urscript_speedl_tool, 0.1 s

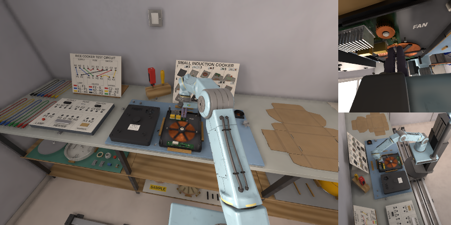R 87 542 580, -6 91 -42, 99 0 -16, 5. Base. Camera 599, 0 67 74, 100 0 0

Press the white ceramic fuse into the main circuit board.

speedl(in_tool([0.000, 0.000, 0.000, 0.00, 0.00, 0.00]), a=5)
rq_move(255)
set_base([0.000, 0.000, 0.00])
